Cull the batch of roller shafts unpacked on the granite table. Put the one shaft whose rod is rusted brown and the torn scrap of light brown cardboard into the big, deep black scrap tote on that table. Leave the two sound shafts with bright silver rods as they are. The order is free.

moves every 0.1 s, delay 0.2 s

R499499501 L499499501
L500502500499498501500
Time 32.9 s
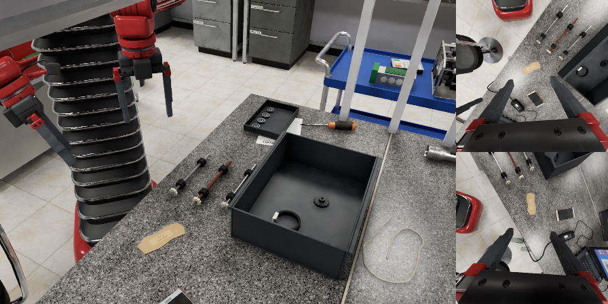C536 R420616403543590495545474415080e364573443 L459603421500600500595500530080e461541470

L500506498498495503500
L500513496497490506500
L500520493496485510500
L500528491495479514500
L500534489494474517500
Re499500498 L500539487494470520500e527541510
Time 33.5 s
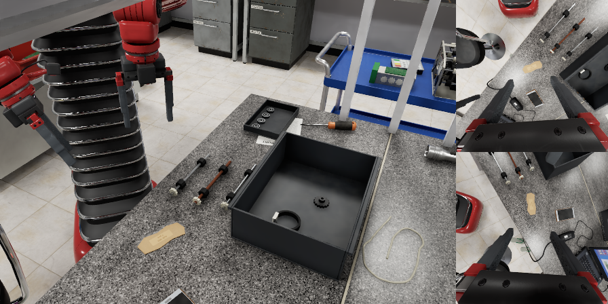C536 R420616403543590496545474415080e364573443 L459606420495600498593505538080e463544471

Re499500498 L499541486494468522500e528539513
Re499500498 L499542487495467524500e528538515
Re500500497 L499541487496466525500e527541517
Re500500497 L499541488497466526500e525547517
L499541489499465527500e523551517
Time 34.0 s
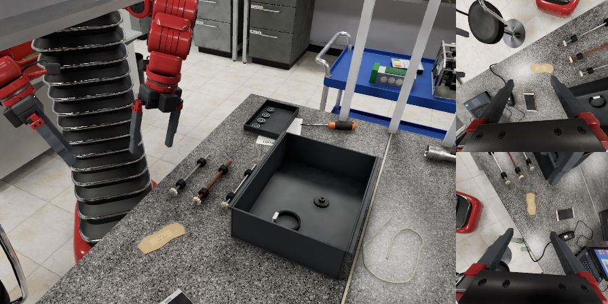C536 R420616403543590495545474415080e364573443 L459621415473595486569529567080e472558474

L499542490500465528500e521553518
L498544492502464529500e517556519
L499545492504463530500e515556518
L499547493507462531500e511557517
L500551494511460531500
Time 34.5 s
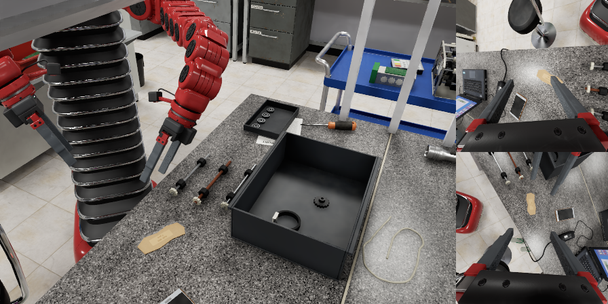C536 R420616403543590495545474415080e364573443 L459637410452582469520545587080e481576480

L502554495514458530500
L502555496517459528500
L504551497518462525500
L503543498517468520500
L503535499514473516500
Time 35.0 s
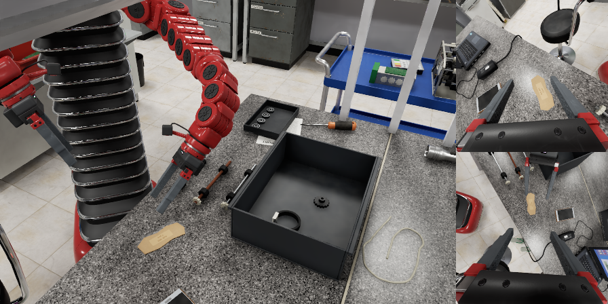C536 R420616403543590495545474415080e364573443 L459657408443567452459527587080e484595486

L501524500510481510500
hold
L500506501503495502500
hold
hold
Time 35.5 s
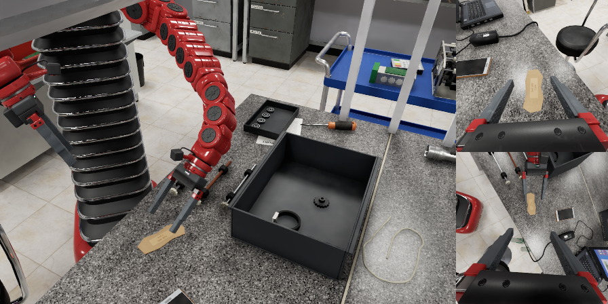C536 R420616403543590496545474415080e364573443 L461670407446564445429501571080e484602487

L499499501
hold
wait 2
L498497502
hold
hold
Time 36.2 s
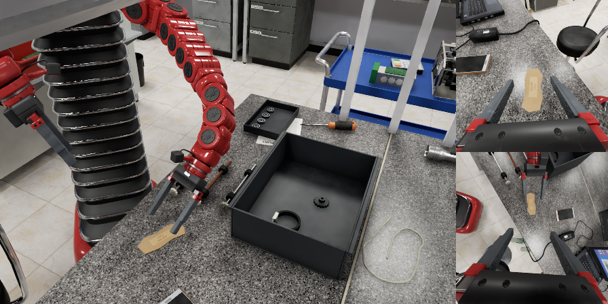C536 R420616403543590496545474415080e364573443 L461671407447564445428500570080e484602487

L499497502
hold
hold
hold
L498504498500500500494
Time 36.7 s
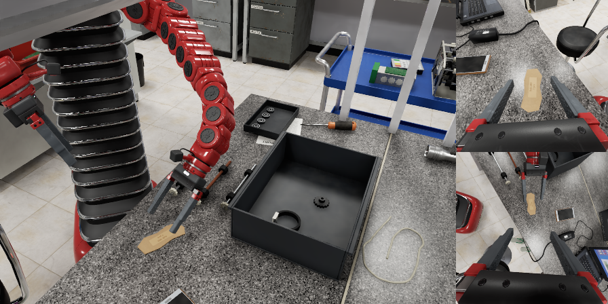C536 R420616403543590496545474415080e364573443 L460670407447564445428500570080e484602487

L496510495
L494518494
L494523495
L496524497499500500500
L498521499
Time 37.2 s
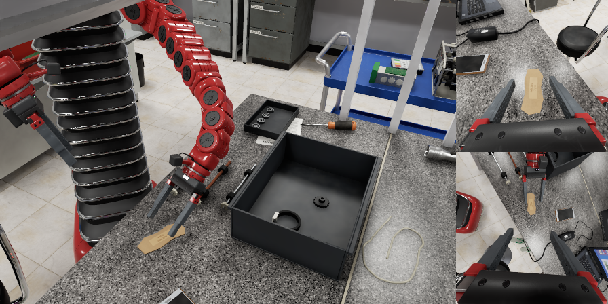C536 R420616403543590496545474415080e364573443 L460674406446564445428500570074e482605486

L498518501
L499513501
L499507501
hold
hold
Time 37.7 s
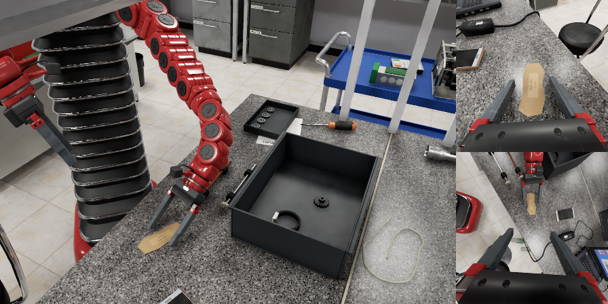C536 R420616403543590496545474415080e364573443 L459681405446564445428500570074e478614484

hold
hold
L498499502500500500460
L499499502500500500460
L499498501500500500460
L499498501500500500460
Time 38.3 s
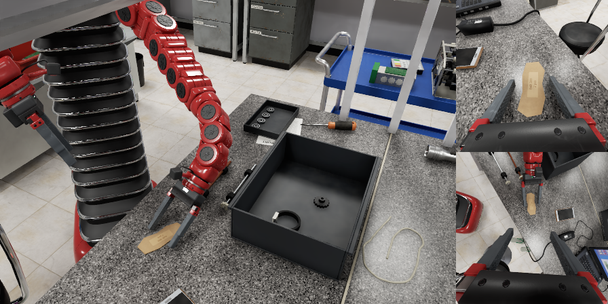C536 R420616403543590496545474414080e364573443 L459682405446564445428500570071e478615484

L498498501500500500490
L498498502500500500490
L498495502500500500490
L498488502
L500477502e504488505
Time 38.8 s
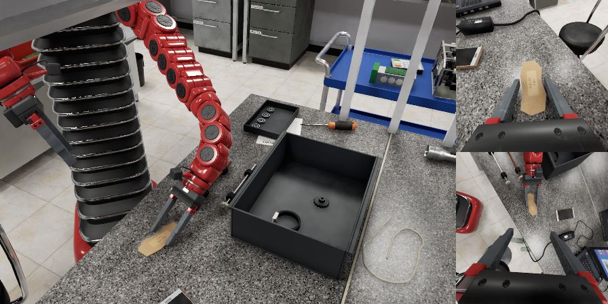C536 R420616403543590496545474415080e364573443 L459682405446564445428500570053e478615484

L504467502500499500500
L508461502500497500500
L513461503499496501500
L514469503499496500500
L510480502
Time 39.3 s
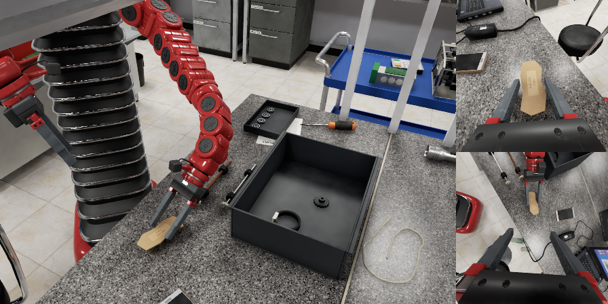C536 R420616403543590496545474415080e364573443 L460675405447564444428500569053e480610486

L504490502
L500495501500499501500
hold
hold
hold
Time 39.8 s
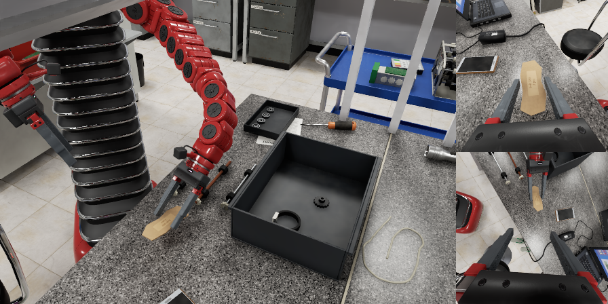C536 R420616403543590496545474415080e364573443 L464667405449563442425500566053e483604489

L505491502499498500500
L512483503499496500500
L524473505499492500500
L535466507499488500500
L547460509499483500500
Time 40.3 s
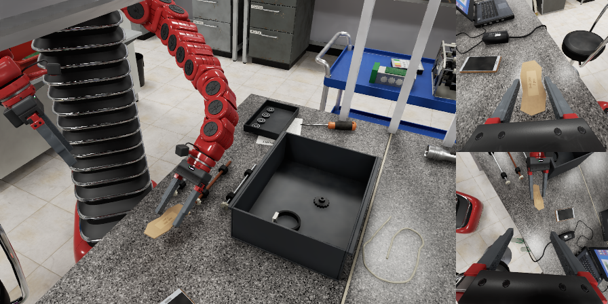C536 R420616403543590496545474415080e364573443 L466665405450563440423500564053e484603490

L557457511499480501500
L564460514499477501500
L571464517499475501500
L575472519499474501500
L577479521500473501500
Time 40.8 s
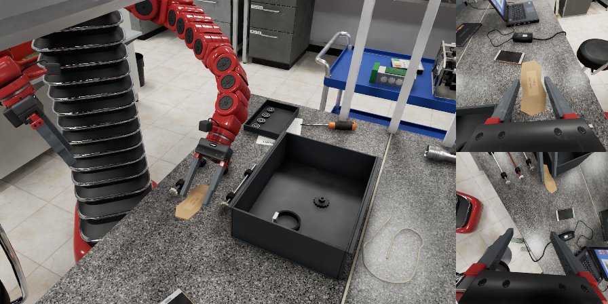C536 R420616403543590496545474414080e364573443 L485651409465562429410500544053e490591499

L577487523500473501500
L578495525500472501500
L577502528501472500500
L577507529502472500500
L575512532503472500500
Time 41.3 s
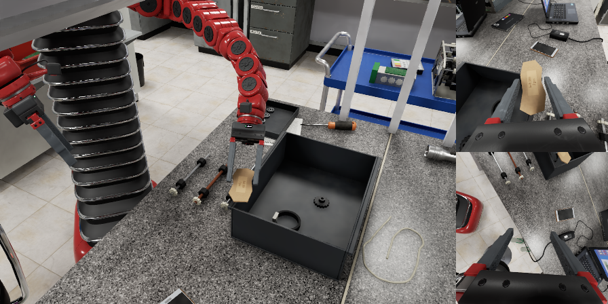C536 R420616403543590496545474415080e364573443 L514645416490561421401499511053e496584510

L573516532503472500500
L571520534503472500500
L568524536503471500500
L565529538504471500500
L561532539504471500500
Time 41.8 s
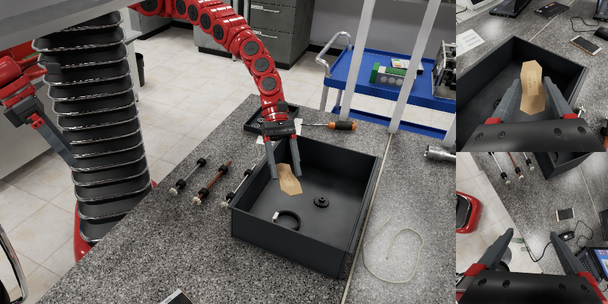C536 R420616403543590495545474415080e364573443 L543650428517563424403498476053e502583514

L556535540505473500500
L551537540505474500500
L541539537505477501500
L533539533504480501500
L521538525503485500500
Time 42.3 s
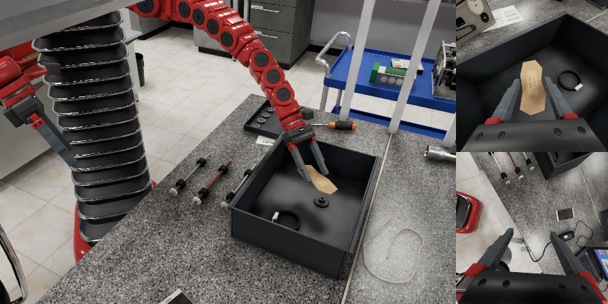C536 R420616403543590495545474415080e364573443 L566663442541567437417498444053e507587513

L513536518503490500500
L506530511
L501524507
L498516504
hold
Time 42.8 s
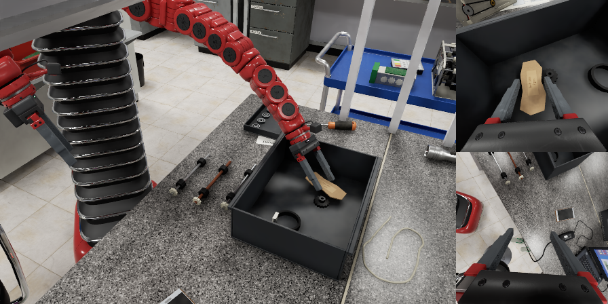C536 R420616403543590495545474415080e364573443 L574677450549569447427499431053e508597509

hold
hold
R499499501
hold
hold
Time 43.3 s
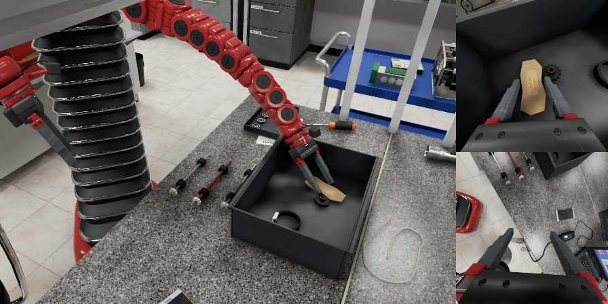C536 R420616403543590496545474415080e364573443 L574679450550569447428500431053e507602508

hold
hold
L497500502500500500514
hold
hold
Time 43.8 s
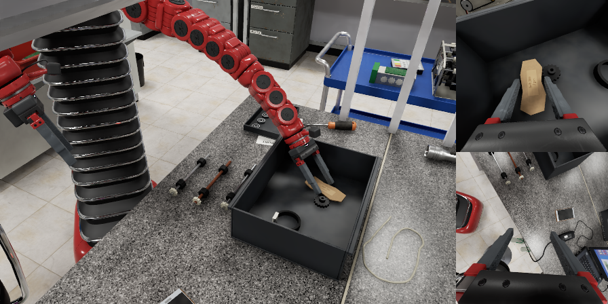C536 R420616403543590496545474415080e364573443 L574680450550569447428500431053e506602508

hold
hold
hold
L497495500
L497487500
L496477498500501500500
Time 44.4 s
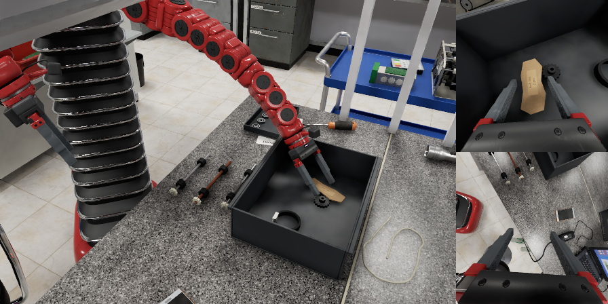C536 R420616403543590496545474415080e364573443 L574680450550569448428500431067e506602509

L493464497499504500500
L488454495498509501489
L478451495497517502500
L469450496496523503500e505473537
L461452498495528502500e502483545
